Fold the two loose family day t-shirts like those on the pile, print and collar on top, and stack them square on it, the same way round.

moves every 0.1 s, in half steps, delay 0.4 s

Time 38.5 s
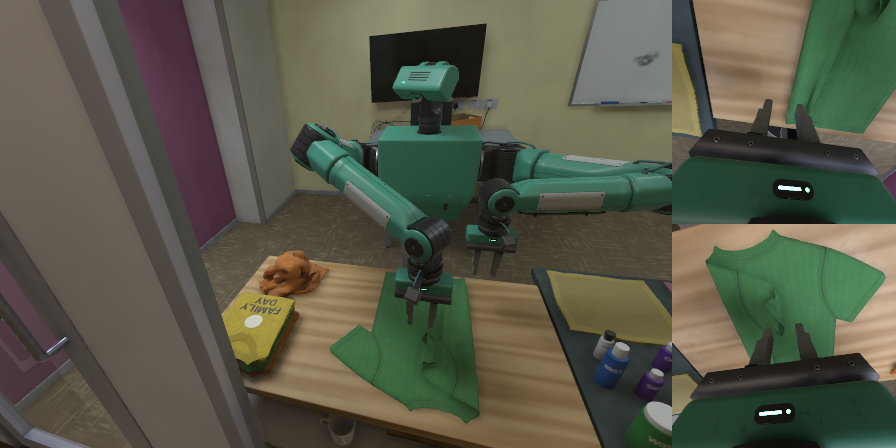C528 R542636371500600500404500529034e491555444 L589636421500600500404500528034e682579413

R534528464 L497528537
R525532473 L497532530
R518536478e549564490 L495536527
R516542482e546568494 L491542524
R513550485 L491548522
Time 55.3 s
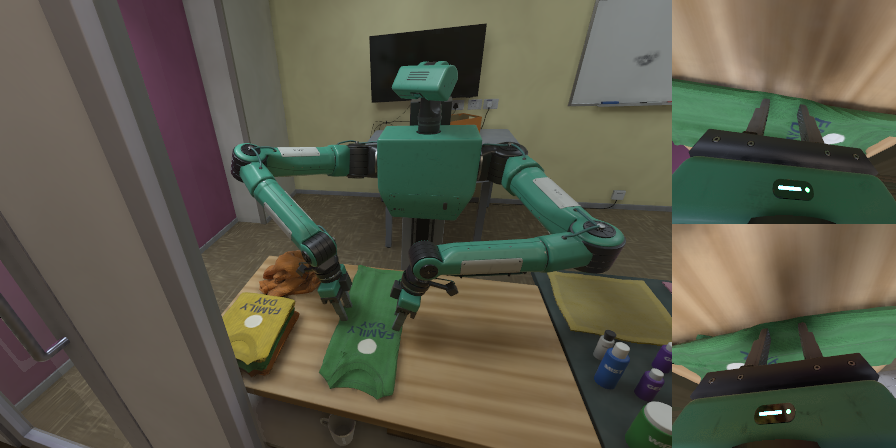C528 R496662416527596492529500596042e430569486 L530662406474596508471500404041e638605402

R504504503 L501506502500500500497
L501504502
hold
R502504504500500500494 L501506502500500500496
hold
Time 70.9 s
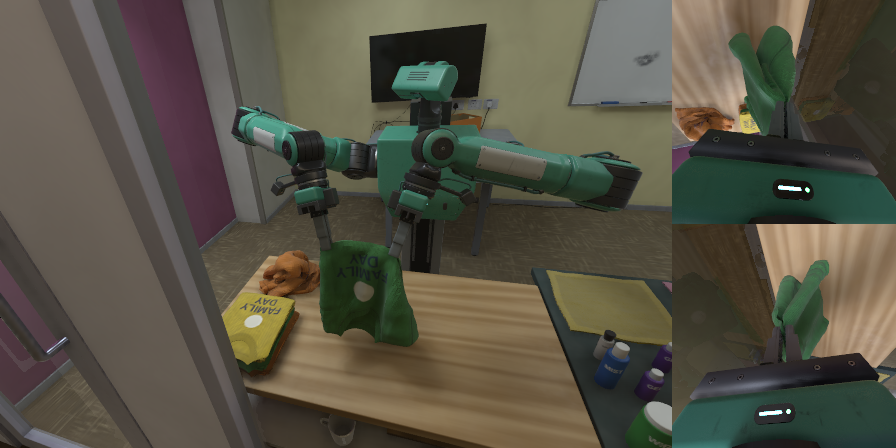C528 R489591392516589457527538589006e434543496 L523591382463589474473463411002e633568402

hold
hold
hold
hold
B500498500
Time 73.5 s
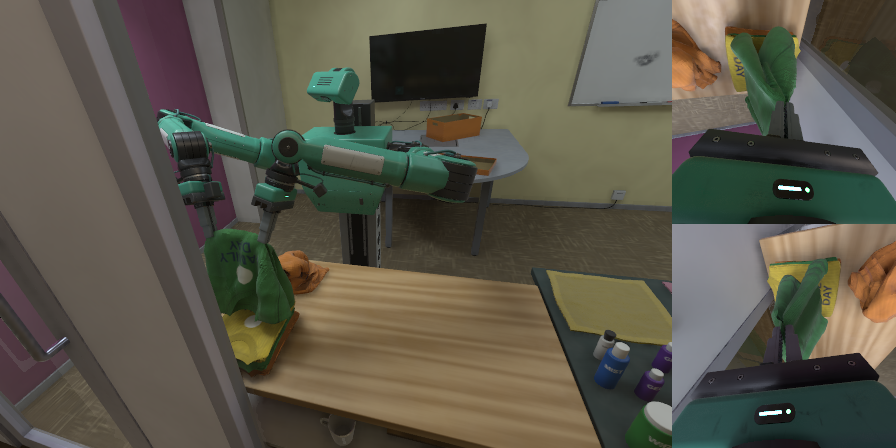C528 R419591414515589457527538588006e365543518 L453591403463589474473463411002e563568423

hold
hold
hold
hold
hold
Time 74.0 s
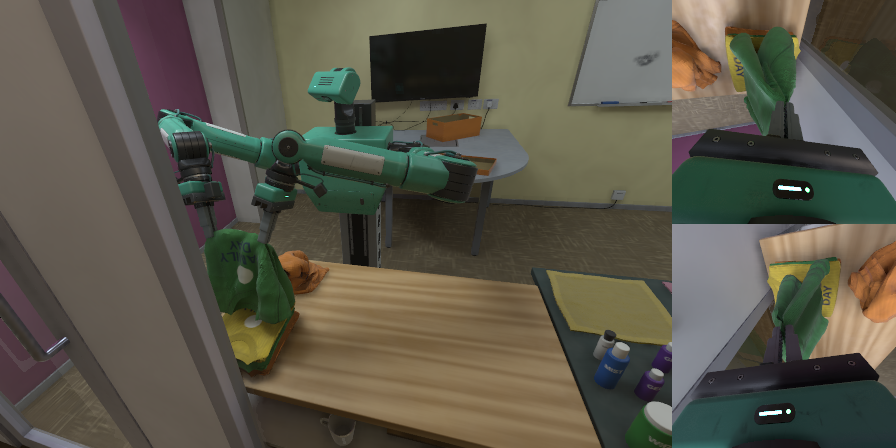C528 R419591414516589457527538588006e365543518 L453591403463589474473463411002e563568423

hold
hold
hold
hold
hold
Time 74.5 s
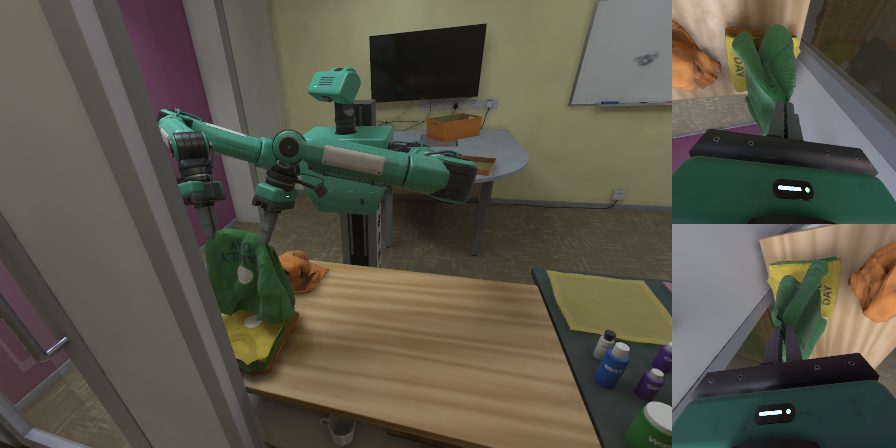C528 R419591414516589457527538588006e365543518 L453591403463589474473463411002e563568423

hold
hold
hold
hold
hold
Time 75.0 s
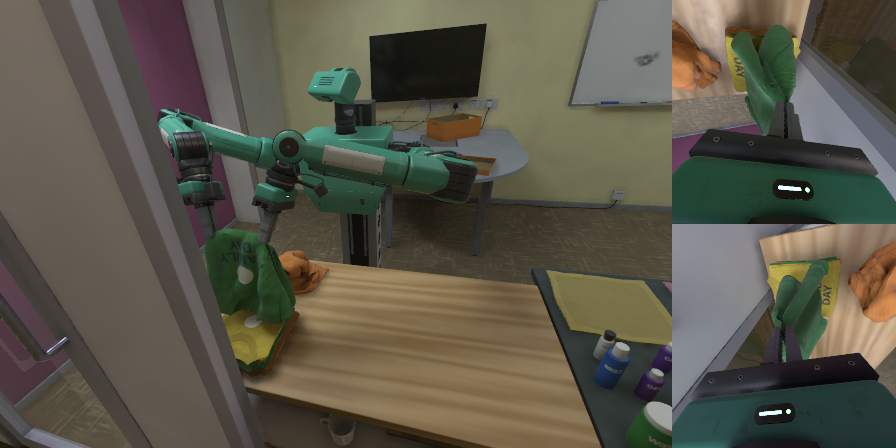C528 R419591414516589457527538588006e365543518 L453591403463589474473463411002e563568423

hold
R491498462496500502500 L491498462495500503500
R480498421490500502500 L480498421490500502500
R476502407490500502500 L478502406490500502500
R476502412490500502500e526510448 L479500413489498505500
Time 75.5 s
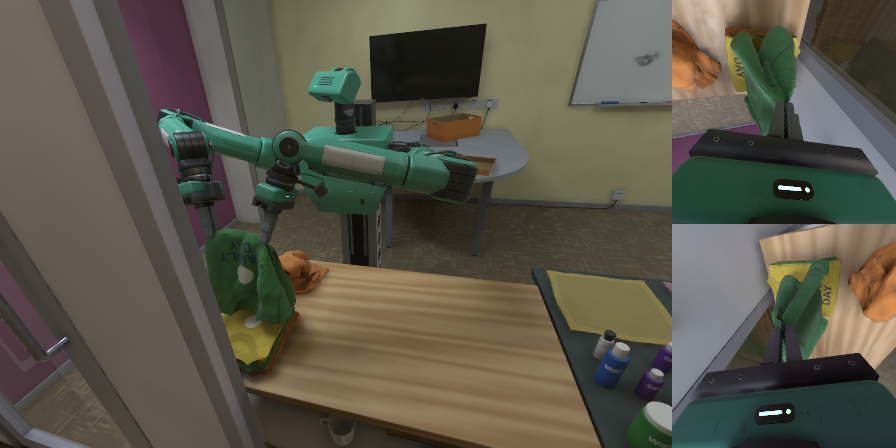C528 R419591414516589457527538588006e365543518 L453591403463589474473463411002e563568423

R480498421488500503500 L481496423488498503500
R483496431486500504500 L482496429488500503500
R484498437486500504500 L483498435486500504500
R484498439488500503500 L485500441486500504500
R488500446489500505500 L489500448488500503500
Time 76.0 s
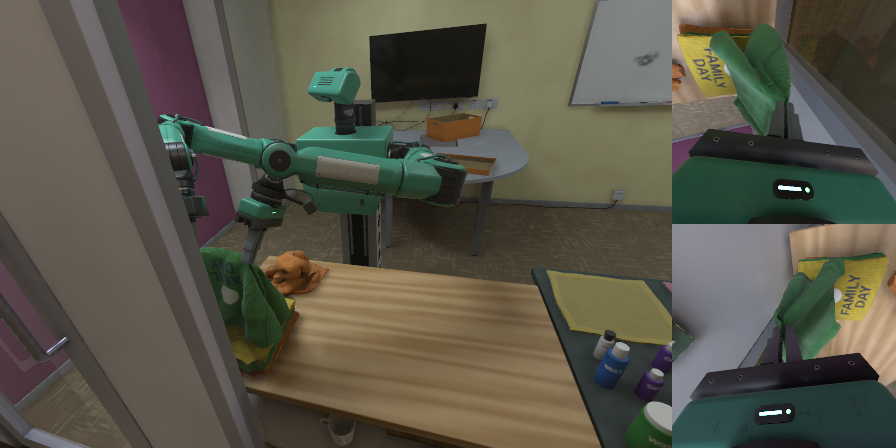C528 R413591391514586450526545585006e371546505 L447592381461586466474455415002e555569423

R490500456489500505500 L492500455489498505500
R490500465488500503500 L492498464489498505500
R488502470490500502500 L493500472488500503500
R486508471494498501500 L493510475492500502500
R486516465 L493520475496500502500
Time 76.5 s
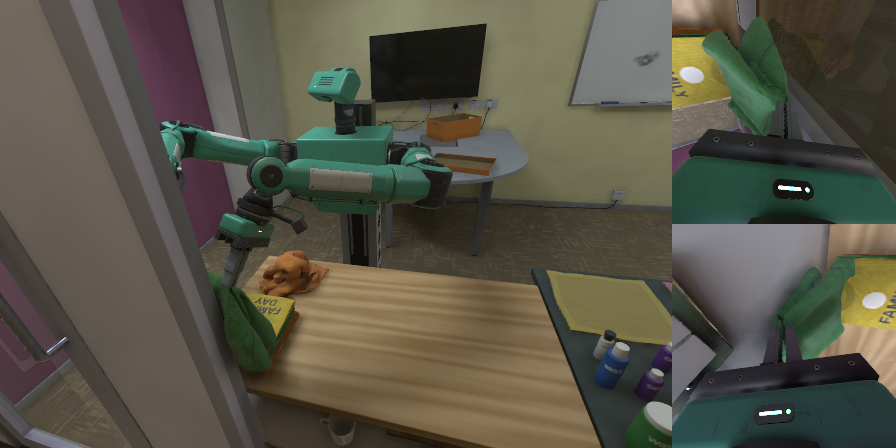C528 R409592375511581442524555580006e375550497 L442592365458581458476445420002e549571424

R483530459494502501500 L493530477498500501500
R480542454e510518480 L495536476496500502500
R480554452494502501500 L496538478
R479566450 L494540478
R480574454 L495540485
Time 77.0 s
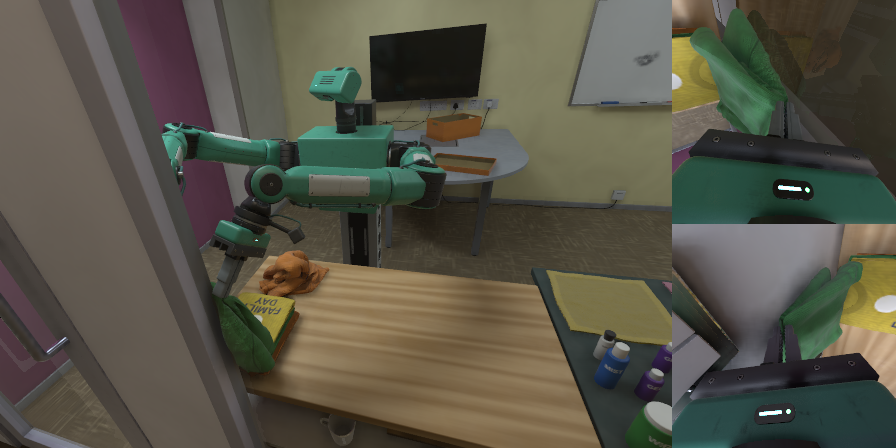C528 R409592374510578438523559577005e376552495 L440594360457577452477440424002e546573424

R493516481502500499500 L494506483 B500500500
hold
R495514480
hold
hold
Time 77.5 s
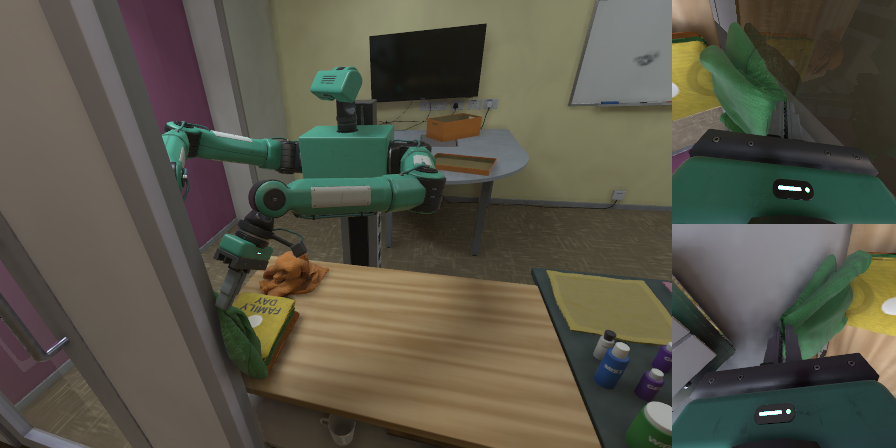C528 R409592374509575435522562575006e375551496 L441599359456576452477439424002e546576424

hold
R495514480
L496496486
hold
hold
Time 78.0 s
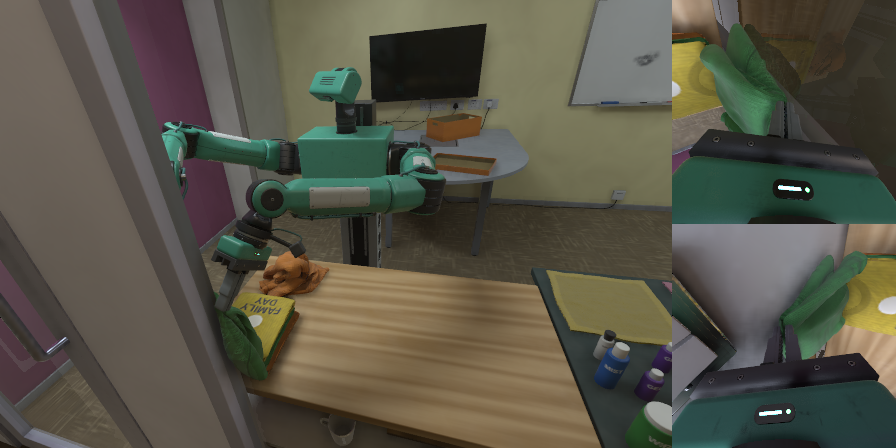C528 R409592374510576436522561576006e375551497 L441599359457577453477441423002e546576424

hold
R498514490502500499500 L501488502
R499514498 L503480516499500503500
R502516508504500498490 L508482527
R504516514505500497500 L511480532502500499500
R508500521504500498500 L512480534504500498500
R507490525504500500500 L513476536
R508494523504500500500 L512482530502500499500
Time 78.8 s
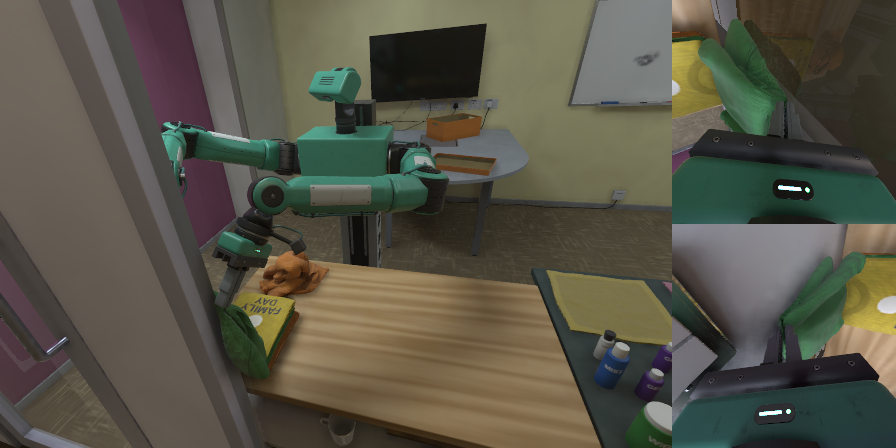C528 R408593374510576436523560576006e374551497 L441597361456577453477440423002e549574423

R509498518504500498500 L510490522504500498500
R506500513504500498500 L508494516504500500500
R507498510505500497500 L507494514504500500500
R517496508 L518496509
R529496504503500501500 L530496503504500498500
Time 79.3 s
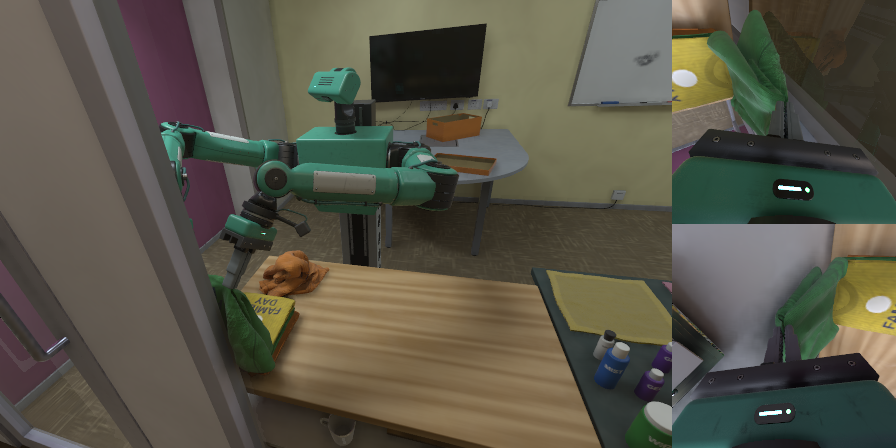C528 R410594379511579440523557579005e373550500 L443593369457578454477442422002e553571423

R547498497504500500500e528486476 L549498497
R565498492e537486465 L563498492504500498500
R575498486504500500500e541492461 L575500486504500500500
R579498485e546494456 L578498483
R578498483502500499500e548494457 L578500483504502498500
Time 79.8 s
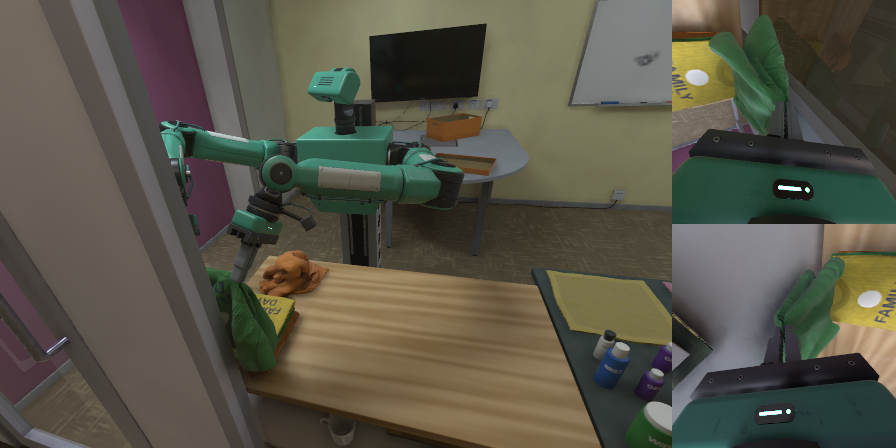C528 R414594380512581443524553581005e375548498 L448593371458580457476445420002e559571423

R574498483502500499500 L574500483
R566500484502500499500 L567500482502500499500
R561502484 L562502482
R559506483 L559506483
R558510482 L558510482
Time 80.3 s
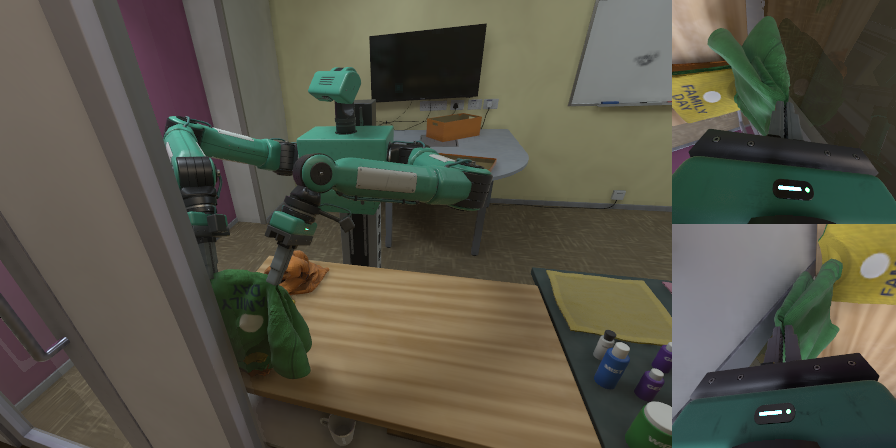C528 R434594375512583446525551583005e387545488 L468593366458582460475448418002e576573423

R557512480 L557514480
R556514478 L556516478
R556518478 L555516476
R551518478 L551516476
R532510487e534508479 L532510487
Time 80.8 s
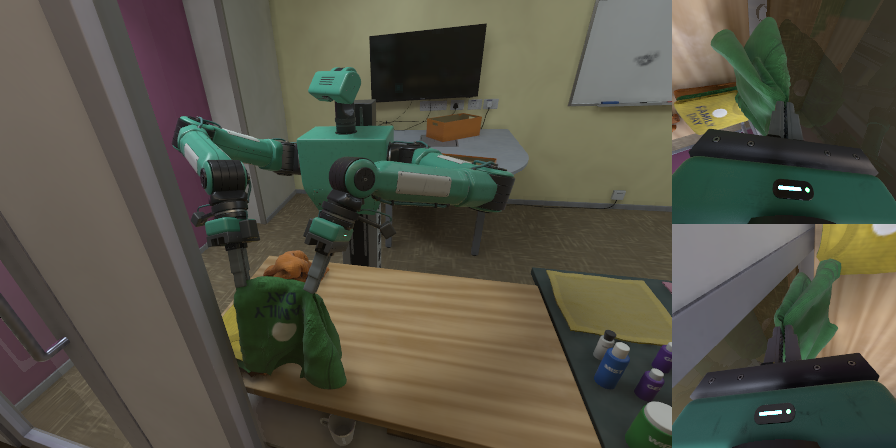C528 R451596370513583446525550583005e399546480 L485595361459582461475448418002e588577425

hold
hold
L495496504
hold
hold
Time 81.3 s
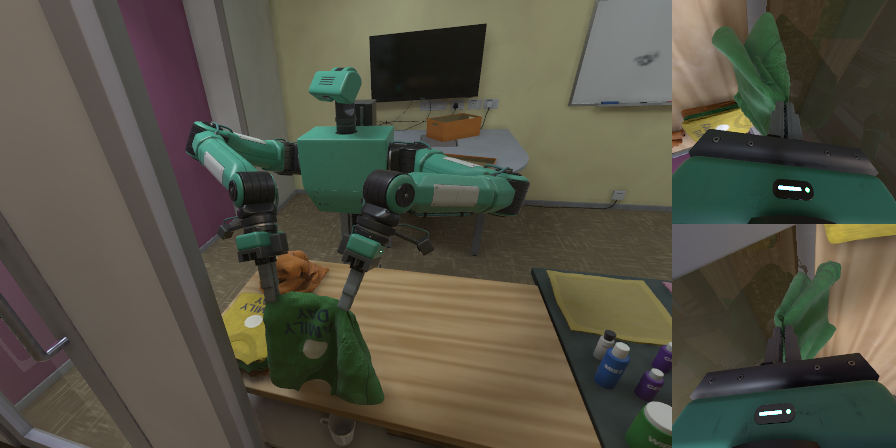C528 R463600364512583446525550583005e408547474 L497599355458582461475448418002e595579426

hold
hold
hold
hold
hold
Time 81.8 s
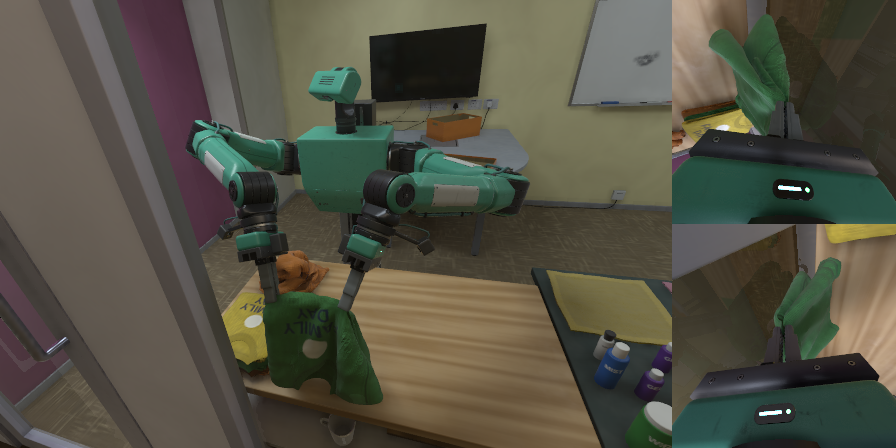C528 R463600364513583446525550583005e408547474 L497599355459582461475448418002e595579426

hold
hold
hold
hold
hold
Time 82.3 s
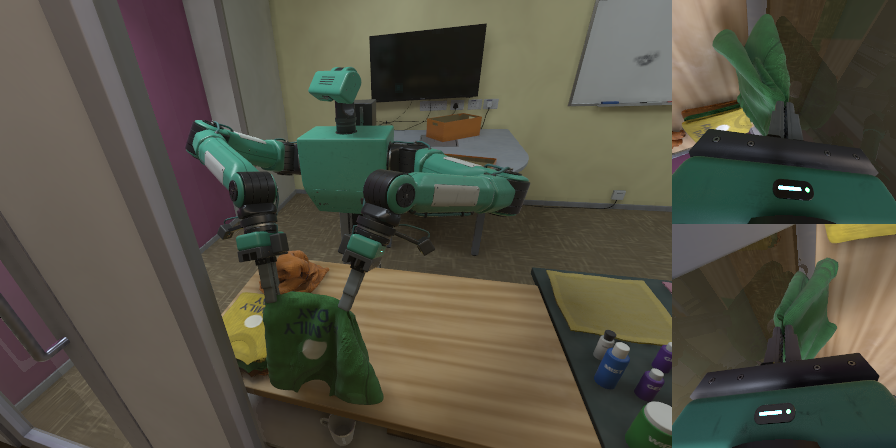C528 R463600364513583446525550583005e408547474 L497599355459582461475448418002e595579426

hold
hold
hold
hold
hold
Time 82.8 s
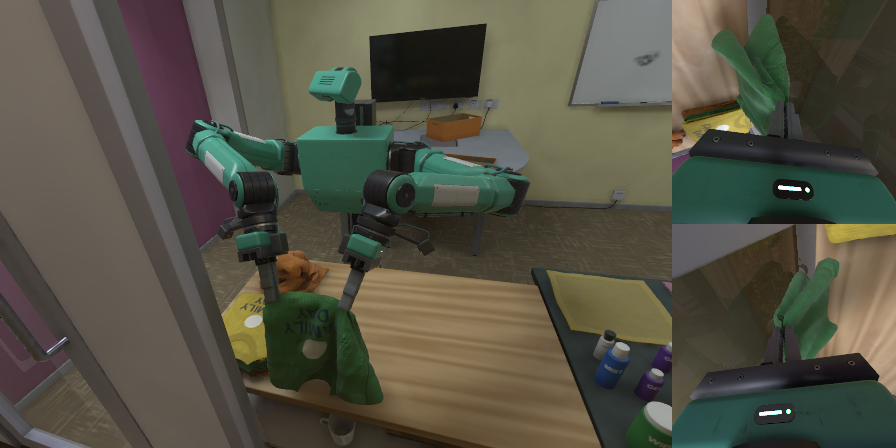C528 R463600364513583446525550583005e408547474 L497599355459582461475448418002e595579426

hold
R506512504 L505514502
R512526503 L512532501502498499500
R515532504 L516540501
R514530507 L513536505
R510526513 L511530508502500499500
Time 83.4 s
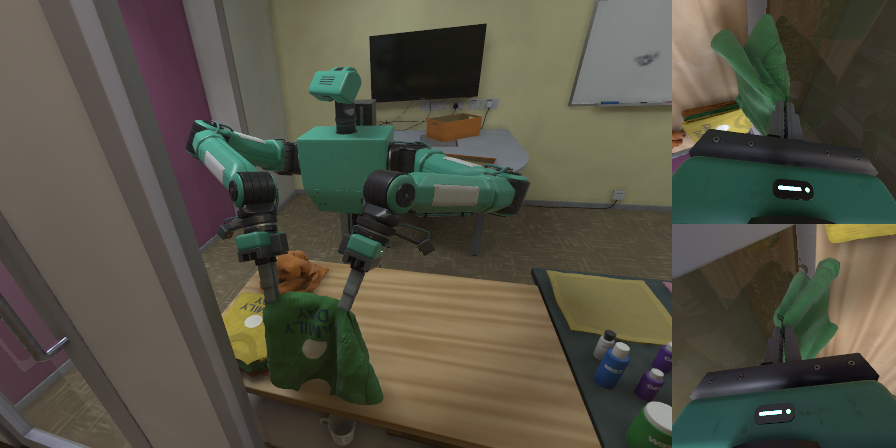C528 R463600364513583446525550583005e408548474 L497599355459582461475448418002e595580426

R508524516 L508526512
R506520522 L507524519
R507520528 L506522526
R508518536502500499500 L507516534
R511516541 L511516541
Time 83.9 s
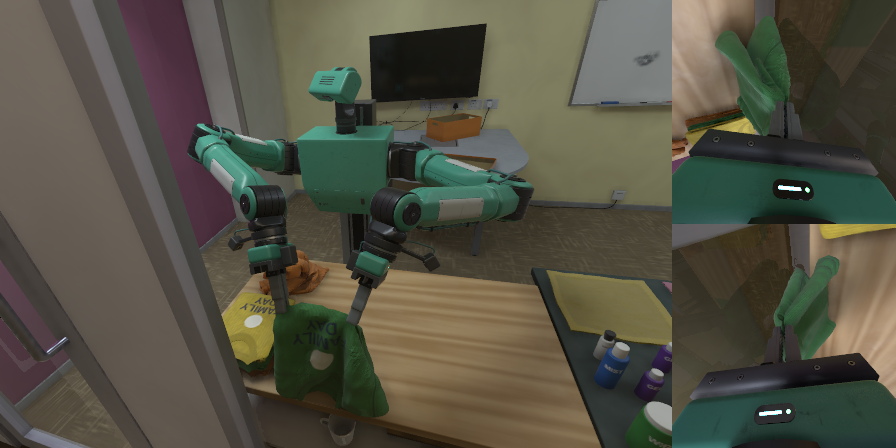C528 R467609366513583446525550583005e408550473 L500609355459583462476450417002e599585427

R512516545 L511516546
R510518544 L512518545
R509522542 L511520541
R510522540e501490506 L509524538
R509524538 L509526538e518506509
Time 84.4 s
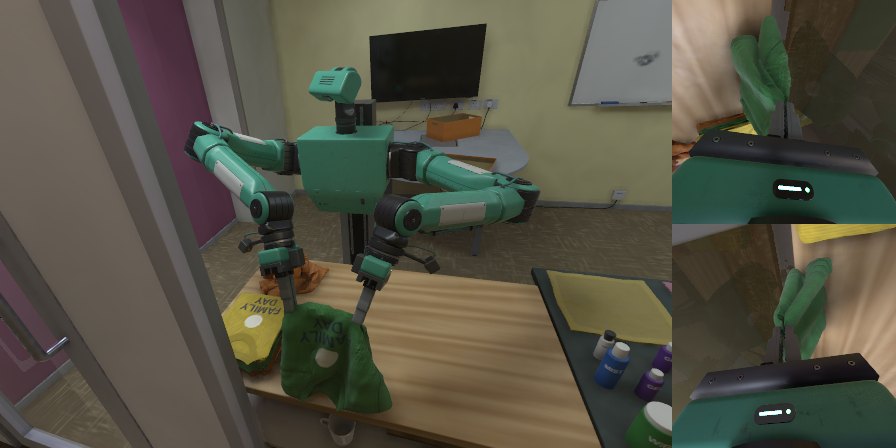C528 R470615375513583446525550583005e406547475 L503616365459583462476450417002e606588430

R511526537 L509526538
R509528538 L508526536
R509530538 L508530536
R508530536 L508530536
R508530536 L508530536
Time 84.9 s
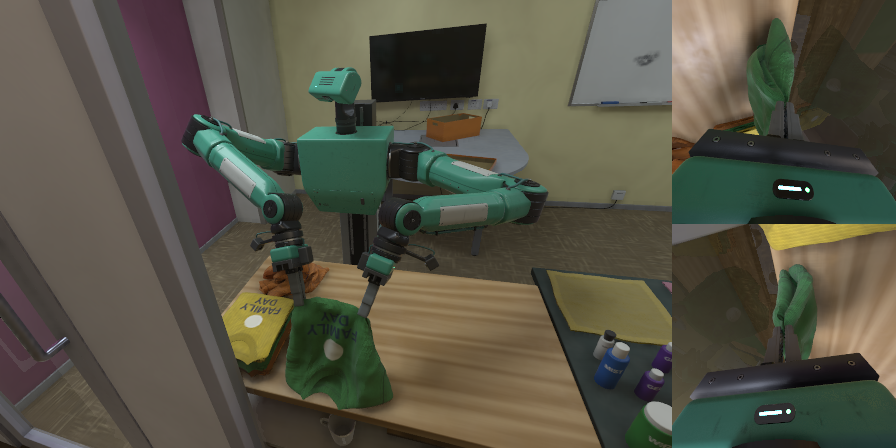C528 R473622384513583446525550583005e405544477 L506622374459583462476450417002e613590434

R509530538 L509530538
R509530538 L511530537
R509530538 L509530538
R509530538 L508528536
R511528537e508502494 L508528536
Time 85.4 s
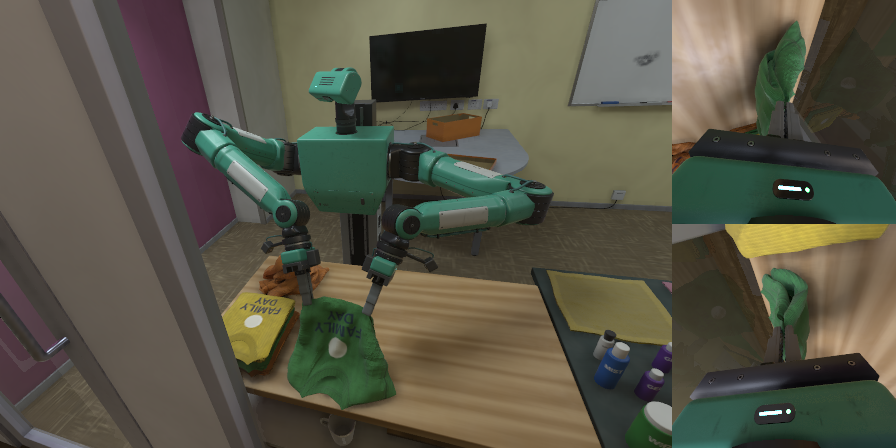C528 R475630394513583446525550583005e405543478 L509631383459583462476450417002e619594437

R511528537 L509530538
R510530540 L511530537
R508534540 L510532540
R510532540 L508532540
R510530540 L509532538
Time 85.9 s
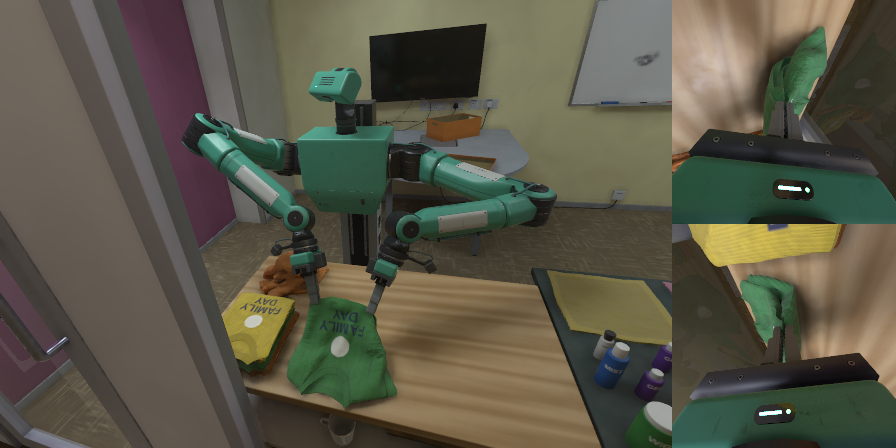C528 R478639403513583446525550583005e406544477 L512640393459583462476450417002e624597441

R512528539e504518489 L510528535
R508526536e506516490 L508526536
R508524536e505514491 L508524536501500497500
R507520534 L509520533
R508516531 L508516531
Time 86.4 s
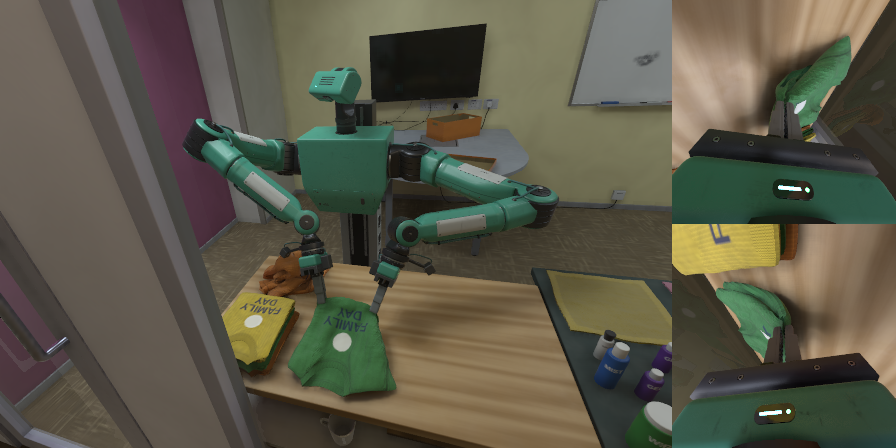C528 R481648413513583446525550583005e406548474 L515649403459583462476450417002e628601445

R508512531 L507512530
R507510530 L507510530e508500507
R507510528 L507510528e507496506
R506508526 L506508526e510500506
R505506524 L505504524
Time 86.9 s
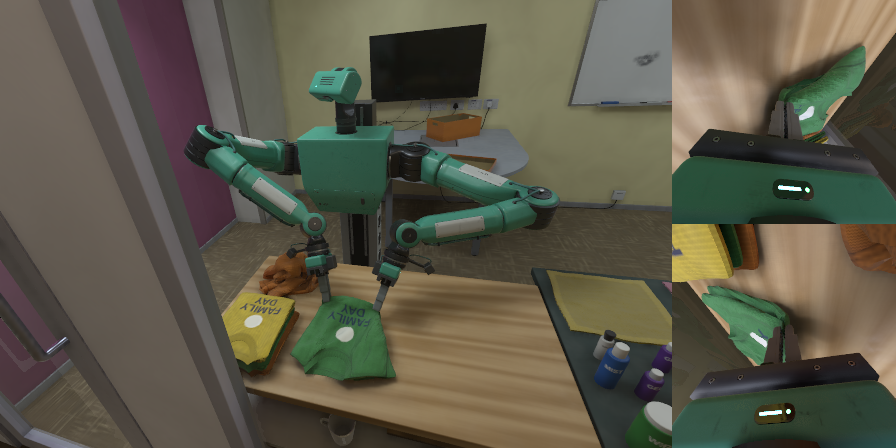C528 R484654422513583446525550583005e406552473 L517655412460583462475450417002e631603448

R503502516 L503502516500500500500
hold
hold
hold
hold
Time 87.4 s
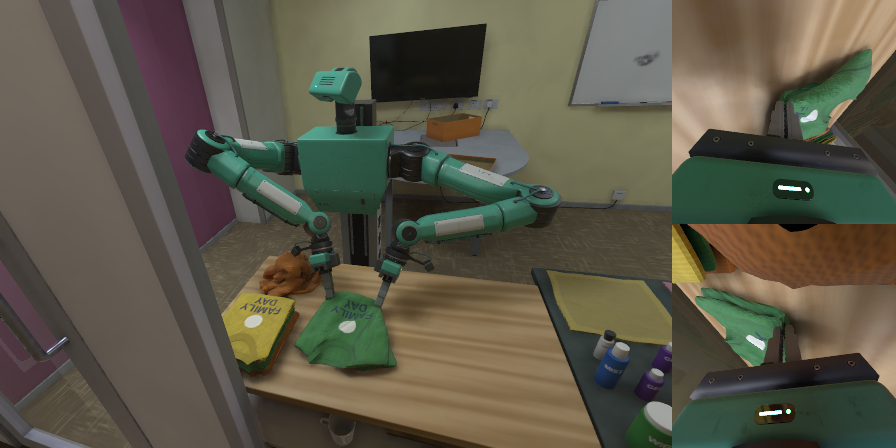C528 R486657428513583446525550583005e406554472 L519657418460583462475450417002e633603450

hold
R497498504 L497496504
hold
L496498502
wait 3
R498504492 L499502494
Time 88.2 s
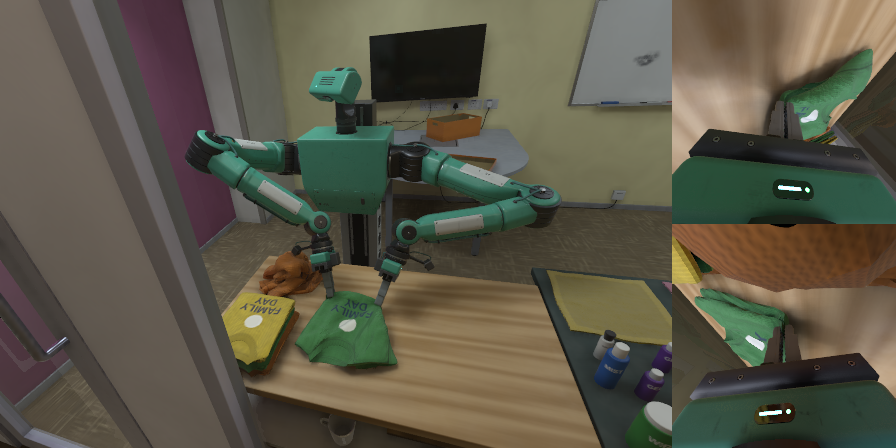C528 R486657429513583446525550583005e406554472 L519657418460583462475450417002e633603449

R496508482 L501506484
R496508478 L500508478
R497506475e511502495 L500504476498500501500
R498504477 L500500478
R498500477 L500500478
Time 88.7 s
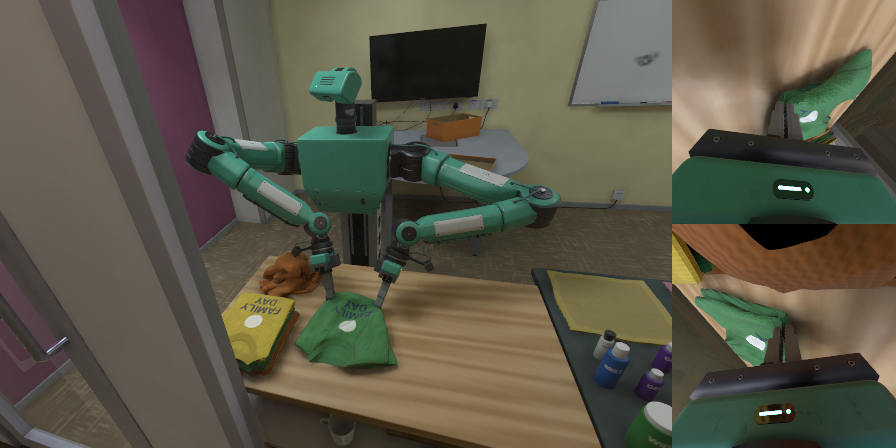C528 R486658427513583446525550583005e406556471 L519658416460583462475450417002e633603449

R500498476 L500498476
R499498474500502500500 L500498476
R500500476 L500498476
R500498476 L499498474
R499498474 L499498474
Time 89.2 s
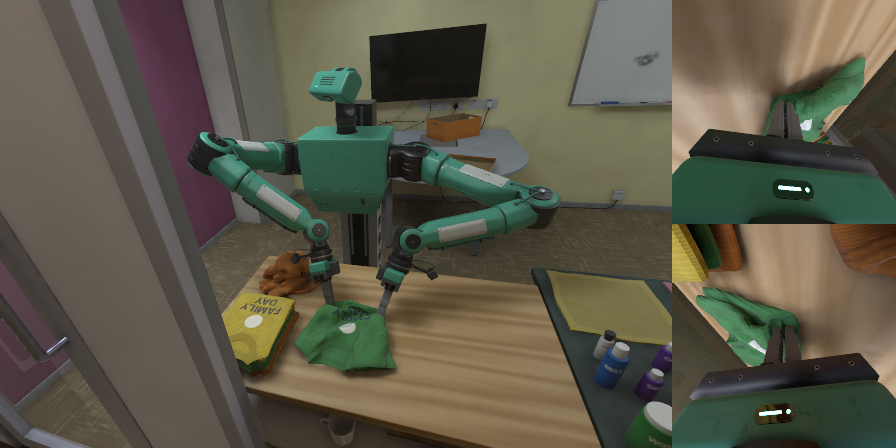C528 R485659419513583446525550583005e408556470 L519659409460583462476450417002e632603449

R500500476e511500495 L498498477
R500500487 L498498487
hold
hold
hold
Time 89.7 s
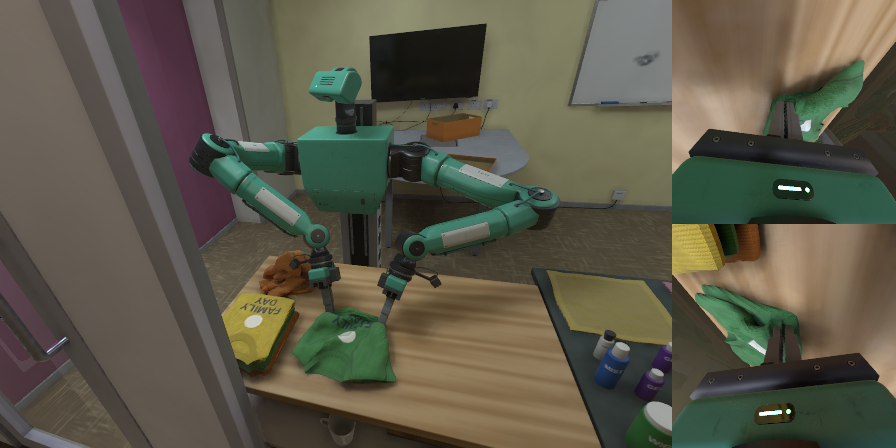C528 R485659412512584446525549583005e410556469 L519659402460583462475450417002e631603448

hold
R500498504498500501510 L500496504499500498510
R499496507498498501517 L501494506499500498520
R501492511 L501492511
R501488515500500500504 L502488514502500499503
R503478525502500499500 L508478521
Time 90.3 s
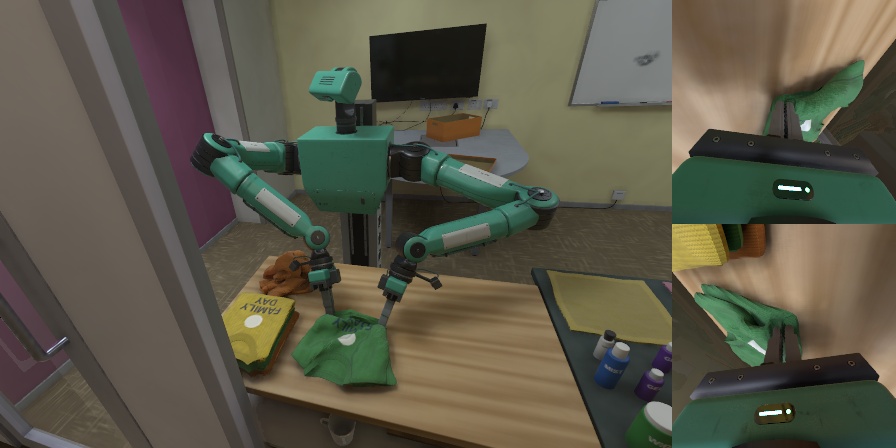C528 R485659412512583446525550583007e411556469 L519659402460583461475450417006e631603447

R504468531504500498504 L514466529504502498504
R501460535504500498500 L515458531
R497456530504498500500e494460520 L516458525504502498500
R489460519507488506500e500454522 L514464511503512492500
R485466505507478510500e502456523 L512470497500522487503
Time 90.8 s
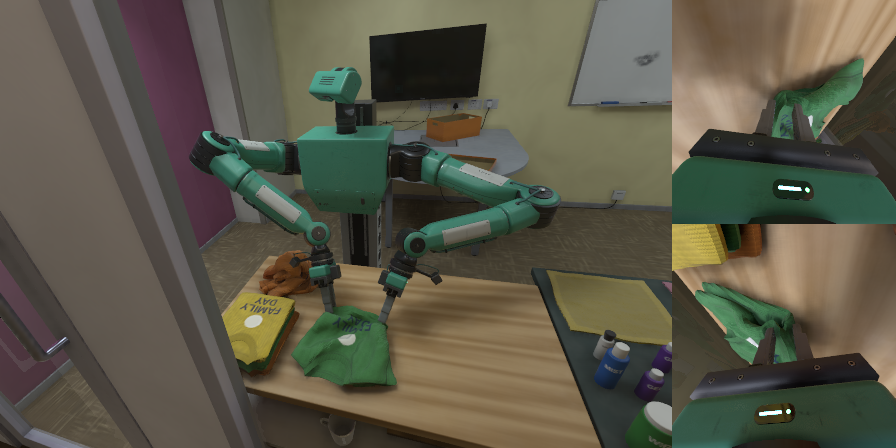C528 R486655415513584447525549583030e409553471 L521656405460584462475451417030e633601449

R480470494508472512500 L508476485501526484500
R475470490509472514503 L510476480501528484500e490476487
R471468485509472514500 L510476475499528485500e487478486
R470470483508472512504 L512478470499528485500
R467472478508472512500 L511480466499528485500
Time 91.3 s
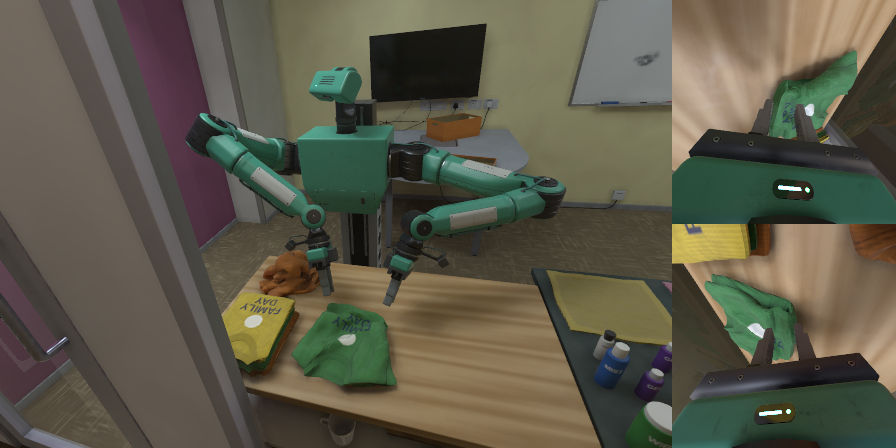C528 R483645420515588454510545589030e408541477 L525646407463588470459456420033e635596450

R467474476509472514500e477514502 L510480464499528485503
R468476475509470514500e481516498 L507482463499528485500
R470478474508470512500 L507484463499528483500
R472484473508472512500 L504488463499528483500
R474486473507472514503 L500488462499528485500
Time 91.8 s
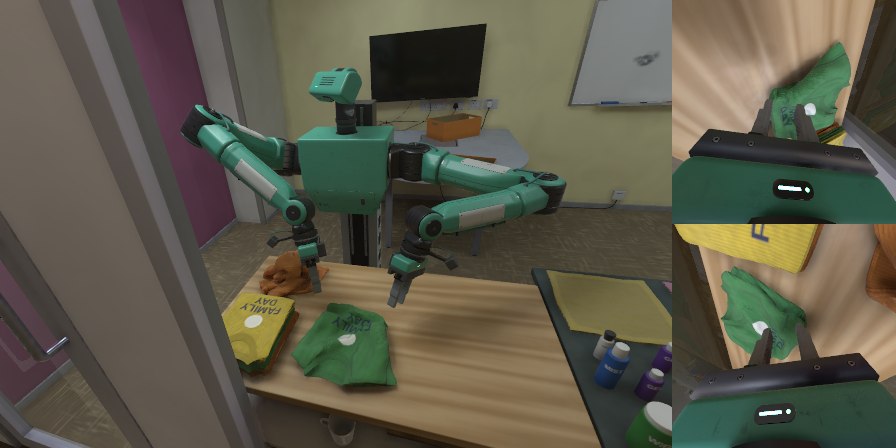C528 R475637414514593466481537591035e402540481 L529640398469593479433464435036e631591447

R478490473507472514500 L498492468499528485500
R485492474508470512500 L497494470499528485503
R488496475507470510500 L493496472500528487500
R490500474506470508500 L491498471501528488500
R490502474505470506500 L489502472501530488500
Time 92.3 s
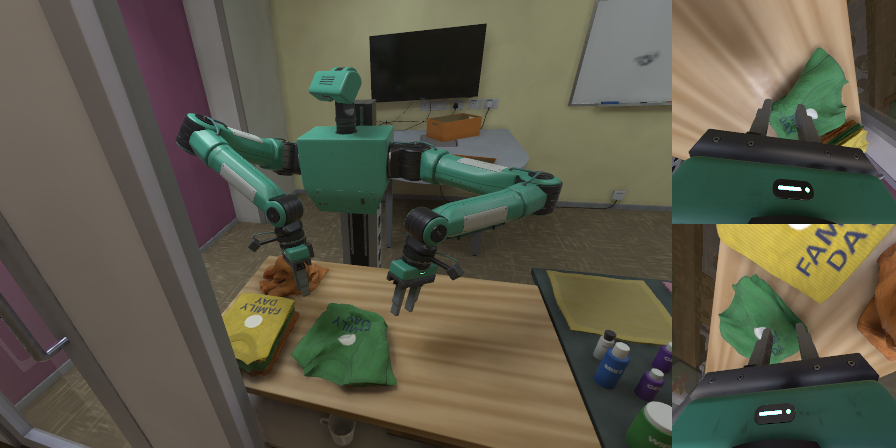C528 R468633407510596475455527586038e400546479 L530638388478596486415474454036e623589440

R490504474507470506500 L490504474500530491500
R492508473508470507500 L490504474502530490500
R494510474506470508500 L492506473502530490500
R494512474505470506500 L489508472502530490500
R493516472505470506500e533530476 L489510472502530490500
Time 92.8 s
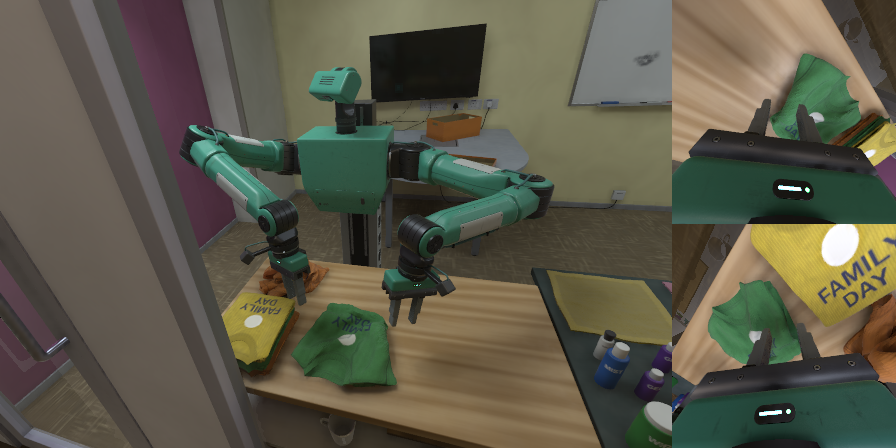C528 R466633399508599485431516571038e402553474 L528638380486599492403485479039e614588434

R493518472505470506500 L489512472502530490500
R497520470507470506500 L490514469500528491500
R499522470508470507500 L490518469499528489500
R498524472505472506500 L490518474502528490500
R499514485502482504500 L493510486502518495500
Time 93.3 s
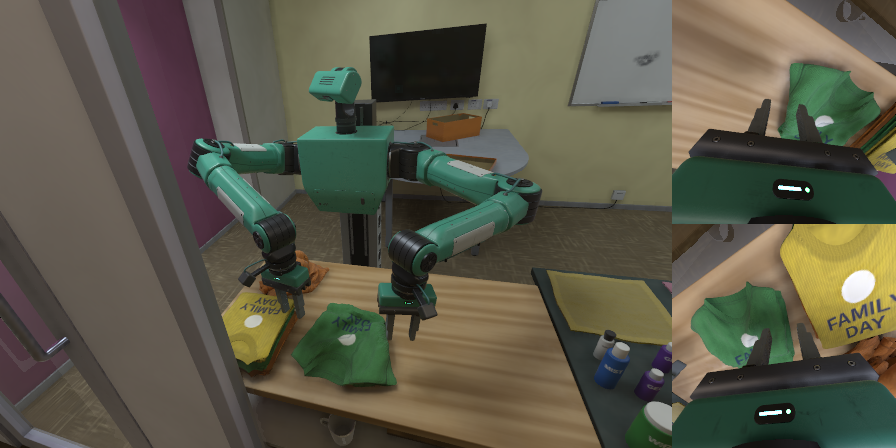C528 R464638390504600495412506546038e410561468 L525641371494600499401494511039e603588429

R498504496 L496500497499506498500
hold
hold
R513508485 L494506501
R526520470 L488516499
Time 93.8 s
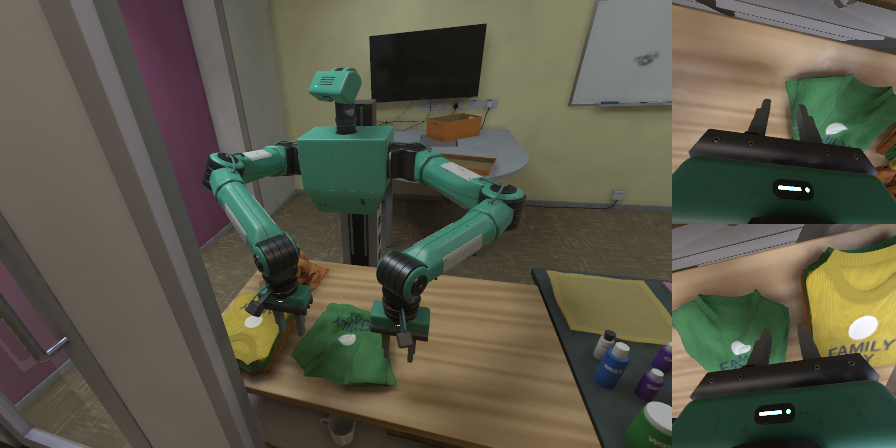C528 R464643384500600500404500528038e418568463 L523645365500600501404500529039e595589426

R531526468 L487520500
R526524470500502500503 L487520502
R520524477 L487520502
R514526482 L490522502498498501500
R508528485 L492524502
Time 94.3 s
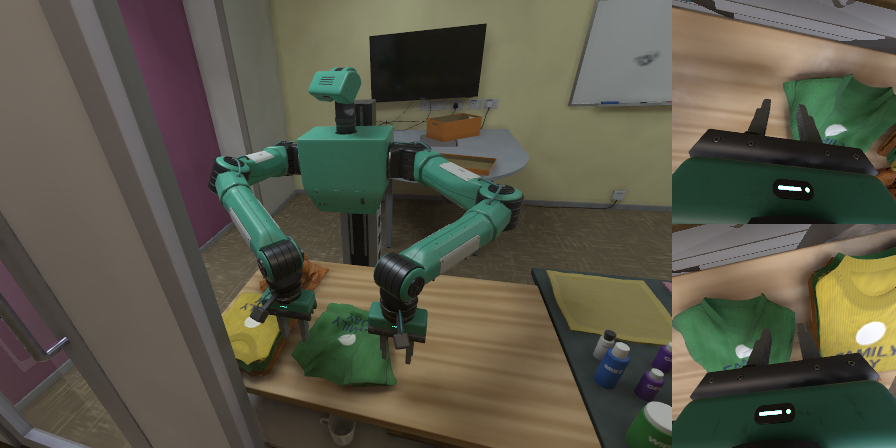C528 R467646379500600500404500528038e426574460 L522648364500600500404500529039e593590425

R506528488 L494524501
R504530494 L494526501
R501528497 L495524503
R500516500 L496514502
hold
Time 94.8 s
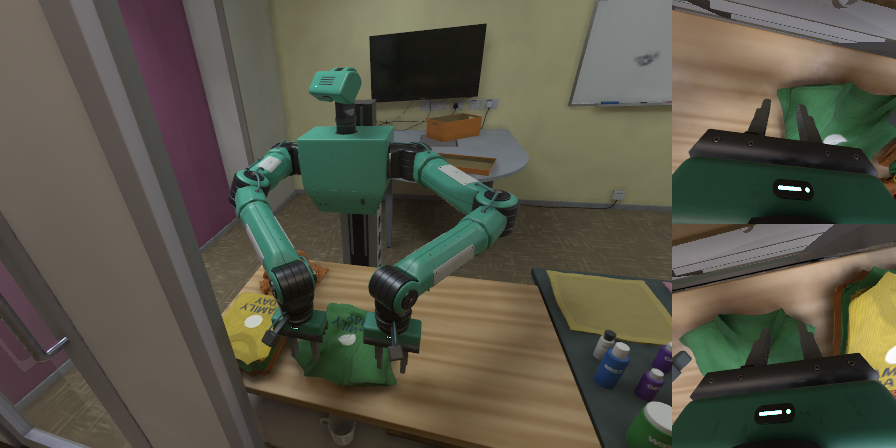C528 R472653373500600500404500529041e436583458 L519654364500600500404500528039e591593425

hold
hold
hold
hold
hold
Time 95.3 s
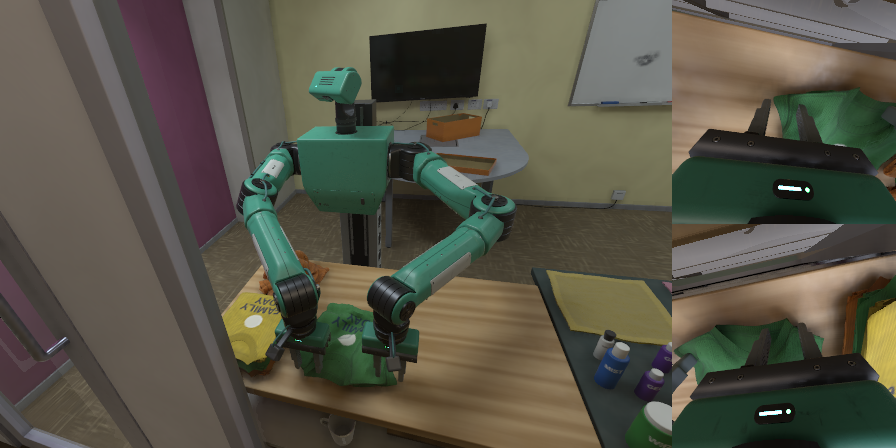C528 R473658372500600500404500529041e439586457 L519659364500600500404500528039e590595425

R498496505
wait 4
R498500505
R498502505 L499500503
R499502503 L499502503
R499502503 L499502503
R500502504 L499502503
